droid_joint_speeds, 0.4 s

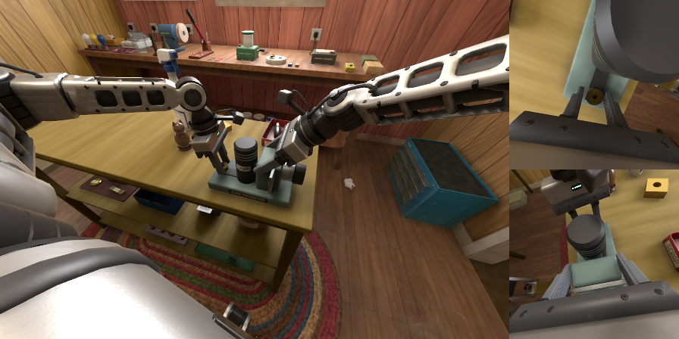R joints 119 -2 -130 84 0 31 -74, 417 164 1011, -11 67 -73, 99 16 0, 79. L joints 102 73 -108 114 97 -72 -34, 397 287 951, 6 -20 -98, -96 -29 0, 37. Torso joints 422. Base. Head 27 45. Camera 112 37 1298, 63 32 -71, 45 -89 0

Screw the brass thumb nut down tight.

[0.01, 0.00, 0.00, 0.00, 0.00, 0.01, 0.01, 0.37, 0.14, 0.04, -0.13, 0.29, -0.43, 0.06, 2.05, 0.66, -0.006, 0.000, 0.000, 0.000, 0.00, 0.00]
